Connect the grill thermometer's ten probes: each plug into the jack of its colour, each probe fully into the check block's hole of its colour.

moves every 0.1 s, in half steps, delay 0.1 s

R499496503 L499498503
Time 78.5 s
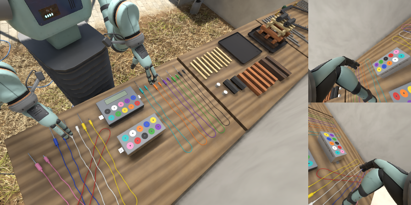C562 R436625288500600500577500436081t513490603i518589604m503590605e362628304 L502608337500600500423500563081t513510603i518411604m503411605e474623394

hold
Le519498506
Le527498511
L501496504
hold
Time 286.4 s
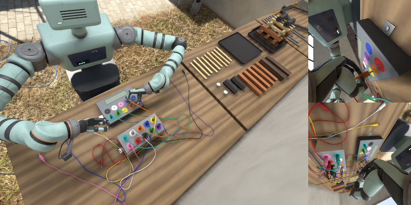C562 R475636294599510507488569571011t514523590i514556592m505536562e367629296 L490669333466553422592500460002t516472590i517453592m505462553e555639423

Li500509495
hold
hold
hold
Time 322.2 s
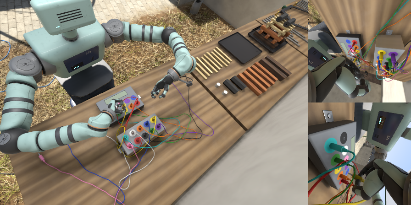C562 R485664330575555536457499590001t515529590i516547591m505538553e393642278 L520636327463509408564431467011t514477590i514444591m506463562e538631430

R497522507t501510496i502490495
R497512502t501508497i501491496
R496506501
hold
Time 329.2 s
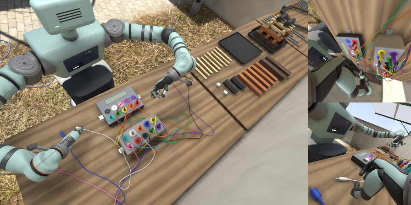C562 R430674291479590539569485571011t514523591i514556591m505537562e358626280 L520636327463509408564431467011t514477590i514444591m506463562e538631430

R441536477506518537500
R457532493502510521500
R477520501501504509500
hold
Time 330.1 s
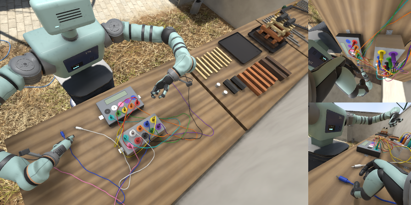C562 R418682287463581546579500562011t514523591i514556591m505537562e353627281 L520636327463509408564431467011t514477590i514444591m506463562e538631430

R474512530
R470520535499500498500
R474526532
R483526521
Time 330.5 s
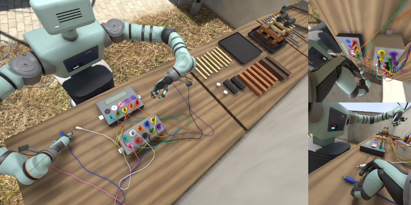C562 R414685292464581546579500562011t514523591i514556591m505537562e349626283 L520636327463509408564431467011t514477590i514444591m506463562e538631430

R492520510
R498508504
hold
hold
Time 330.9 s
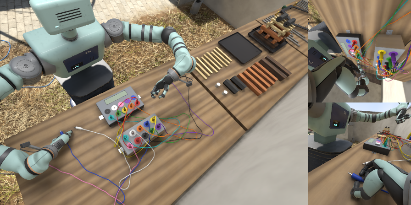C562 R411689295464581546579500562011t515523591i514556591m505537562e347627283 L520636327463509408564431467011t514477590i514444591m506463562e538631430

hold
Rt500504500i500495500
hold
hold
Ri501495500
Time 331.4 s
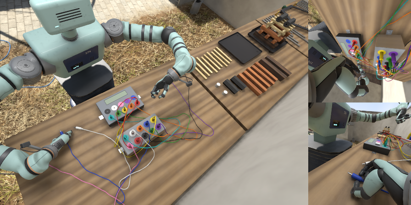C562 R411689295464581546579500562007t515525591i515553591m505537562e347627283 L520636327463509408564431467011t514477590i514444591m506463562e538631430

Rt500502500i501495500
hold
Rt500498500i500500499
Rt500505497i501494496m500500499
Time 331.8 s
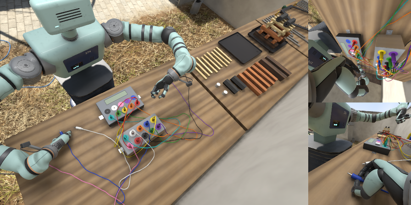C562 R411689295464581546579500562003t515527591i516549592m505537562e347627283 L520636327463509408564431467011t514477590i514444591m506463562e538631430

Rt501512493i502488492m500500497
Rt501517490i503485490
R501490502t501512494i502490494m500500497
R502474499t501509496i501491496m500500497
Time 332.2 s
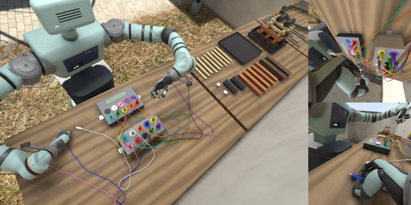C562 R411689295464581546579500562001t515528589i517547590m505537560e347627283 L520636327463509408564431467011t514477590i514444591m506463562e538631430

R516460506498498494500t501506498i501494498
R544452518493492483500m500500497e520488494 Le499500496
R570448532488486472500
R588450544483480461500t501507497m500500498
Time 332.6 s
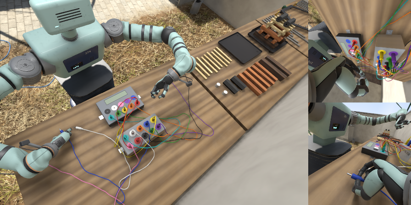C562 R416682296468584543577497564001t515528590i516548591m505537557e348625283 L520636327463509408564431467011t514477590i514444591m506463562e538631430

R595456554479476451500t501509496i501491495m500500498
R591460556478476447500t502510495i502489494m500500498
R586464555480476446500t502512494i503488493
R580470554480474446500t502514493i503487492m500501498
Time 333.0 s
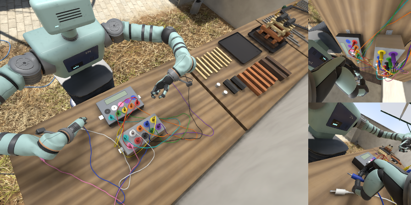C562 R437673306493596525561484578001t515529590i515547591m505537554e356624280 L520636327463509408564431467011t514477590i514444591m506463562e538630430

R579474555478474447500t502516492i503486491
R578474554478474447500t502516491i503485490e553512488
R578476554479474444500e557514491
R577480556479474444500e560518493
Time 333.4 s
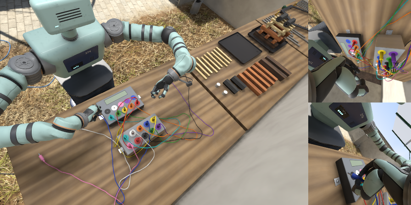C562 R456667317528595512536479591001t515529590i516547591m505538553e367626278 L520636327463509408564431467011t514477590i514444591m506463562e538631430

R579480560479474444500
R582482563479474444500
R585486568478476447500
R589492575480476449500
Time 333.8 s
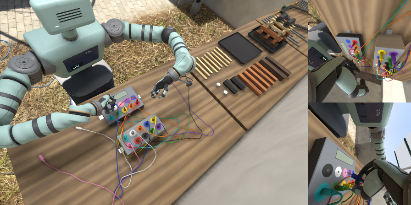C562 R476663330562578507508485599001t515529590i516547591m505538552e381630277 L520636327463509408564431467011t514477590i514444591m506463562e538631430

R580504579482480456500
R562520577486486466500
R538526559493490478500
R511526531t502517490i503483489
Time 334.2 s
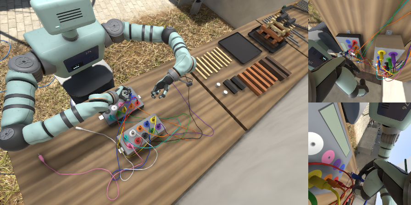C562 R494664346582556509491499600001t515529590i516547591m505538552e401635280 L521636327463509408564431467011t514477590i514444591m506463562e538631430

R498522508t502516492i503484491
R497514502t501511495i502488494
R497506502t500508497i501491496
hold
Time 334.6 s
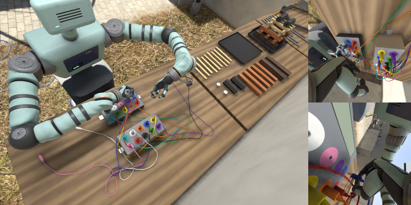C562 R496669350584553510488500599001t515529590i515547592m505538552e404638281 L520636327463509408564431467011t514477590i514444591m506463562e538631430

Rt501509496
hold
hold
hold
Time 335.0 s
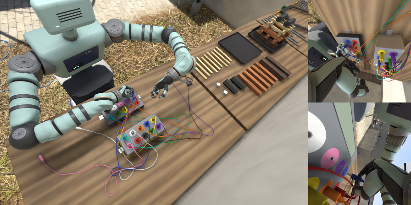C562 R496669350584553510488500599002t515528590i515547592m505538552e404638281 L520636327463509407564431467011t514477590i514444591m506463562e538631430

hold
R498500504
R499500506
R500502507
R500504507499500498500
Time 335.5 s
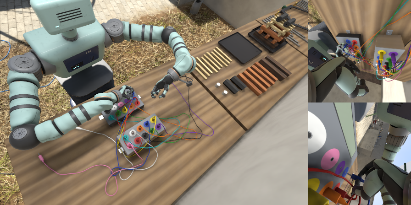C562 R496670351584553510488500599002t515528590i515547592m505538552e404638281 L520636327463509408564431467011t514477590i514444591m506463562e538631430

R498506504
R497506502
R497506502
R497506502
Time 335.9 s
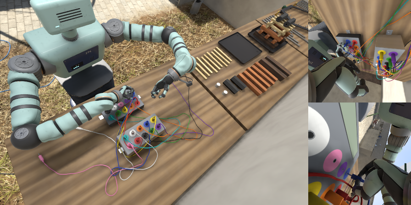C562 R496671351585553510488500599002t515528590i515547592m505538552e405639281 L520636327463509408564431467011t514477590i514444591m506463562e538631430

hold
R498500501t501510496i502489494
Rt502512494i503488492
Rt502514493i503486491
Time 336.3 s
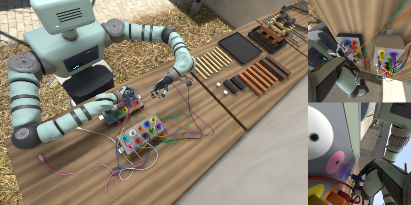C562 R496672351585553510488500599002t514528590i516547592m505538552e405639281 L520636327463509408564431467011t514477590i514444591m506463562e538631430

Rt503517490i503483488
R496502498t504523485i506479483
R495504496t504524483i506478481
R495504496
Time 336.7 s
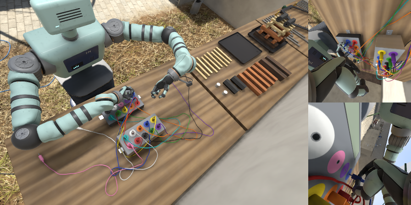C562 R496673351585553510488500599001t514529590i515547592m505538552e405640281 L520636327463509408564431467011t514477590i514444591m506463562e538631430

R498506497
R498508497t504524484i506477481
R495510496
R495514496
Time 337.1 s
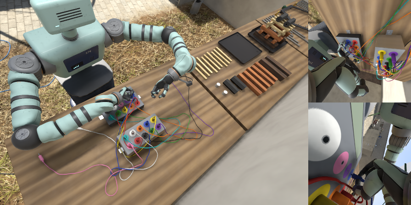C562 R496674350585552510488500599000t514530590i515547592m505538552e404641281 L520636328463509407564431468011t514477590i514444591m506463562e538631430

R498516497
R498516497
R497516495
hold
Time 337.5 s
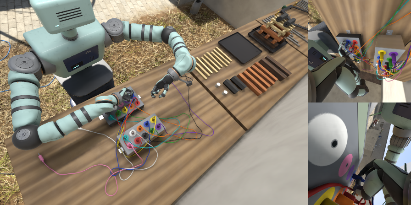C562 R496675350585552510488500599000t513530590i515548592m505538552e404642281 L520636328463509407564431468011t514477590i514444591m506463562e538631430

hold
R498512497
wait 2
R497506499t505517490i504482486m500499502 L498496497
R498500501500500500500t503504498i501496495m500498506 L498496494
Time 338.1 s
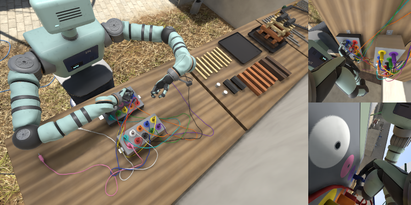C562 R496676350585552510489500599000t512531589i515548593m505538552e404643281 L520636328463509408564431468011t514477590i514444591m506463562e538631430

Rt502494502i499507499m500500507
R494498502t502492503i499508500m500500508
R481480501t502491502i499507500m500500502
R467458494500500500500t501495500m500500502 L497496502
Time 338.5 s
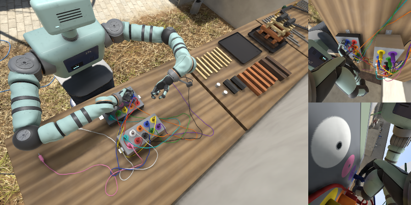C562 R496676350584553510489500599006t514527590i515553591m505537559e404642281 L520636327463509408564431467011t514477590i514444591m506463562e538631429

R445450472504504509500t500499499i500501500m500500502
R428452447507510522500i500499500
R420466429511514531500
R417480416514516539500
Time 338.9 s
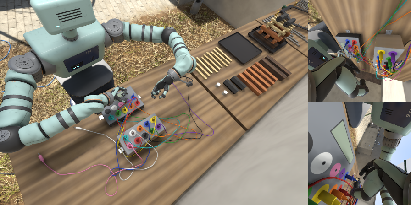C562 R485667343580559508493496600012t514523590i514557592m505537562e391635278 L520636327463509408564431467011t514477590i514444591m506463562e538631430

R416492412516518545500
R418498411516520549500
R419504410518520551500
R420506407519522553500
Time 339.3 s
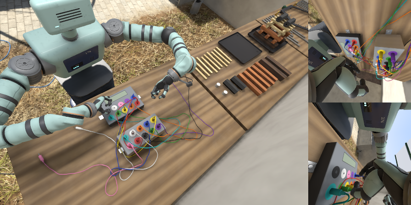C562 R466665324559581506510485598011t514523590i514556591m505537563e370630277 L520636327463509408564431467011t514477590i514444591m506463562e538631430

R420508407520524554500
R421512409519524557500
R421516409519524557500e483482507
R423516407519524557500
